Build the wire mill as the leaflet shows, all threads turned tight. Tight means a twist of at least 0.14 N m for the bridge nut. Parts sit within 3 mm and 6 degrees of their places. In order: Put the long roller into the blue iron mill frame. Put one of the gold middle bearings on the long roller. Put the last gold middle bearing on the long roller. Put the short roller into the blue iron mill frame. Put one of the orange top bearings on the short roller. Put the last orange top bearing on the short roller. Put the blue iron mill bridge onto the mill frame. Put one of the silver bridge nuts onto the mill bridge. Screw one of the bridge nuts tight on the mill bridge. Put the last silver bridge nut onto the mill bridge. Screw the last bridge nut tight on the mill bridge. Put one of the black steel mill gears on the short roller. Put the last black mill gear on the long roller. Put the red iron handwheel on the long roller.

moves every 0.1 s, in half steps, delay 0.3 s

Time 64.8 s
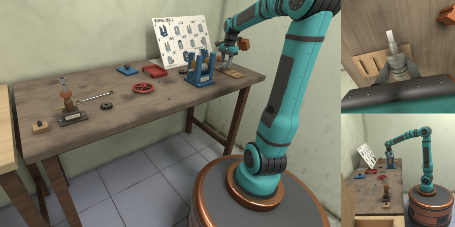C534 R591609544500600500442500582043

hold
R500472498
R498442498
R494404492
R486378482
R469362467
R455360451
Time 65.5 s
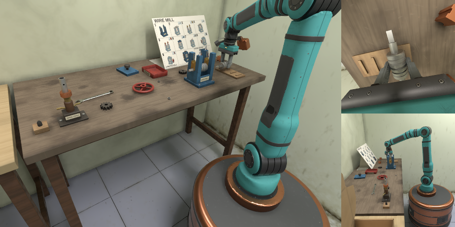C534 R591606544500600500442501582043

R439368435502500502500
R428378423504500502500
R418392418506500506500
R412402412510500508500
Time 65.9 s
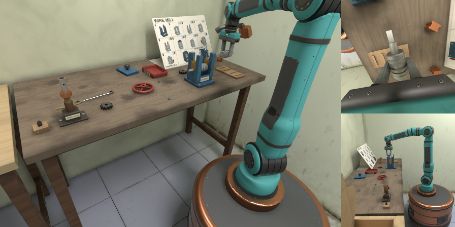C534 R586585539501600500442500582043

R408412408512498510500
R404420404514498510500
R402430400514500510500
R400446398512500510500
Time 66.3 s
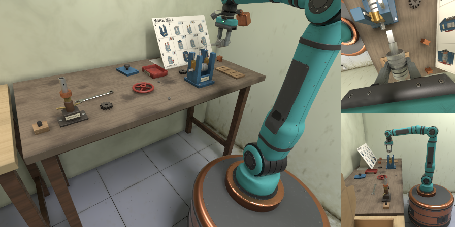C534 R573569526498600504443496582043

R404474402512500512500
R412506410510498510500
R433538431510500510500
R455558455508500508500
